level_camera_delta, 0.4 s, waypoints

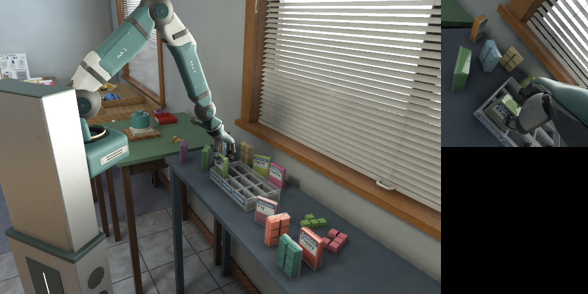R 14 545 1135, -11 99 -11, 83 15 54, 18, tips 15 32 124, 21 66 125, 4 65 125. Base. Camera 643, 1 39 92, 100 -2 0

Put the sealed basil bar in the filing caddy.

R500515501499500501487t500503499i500498500m500499500
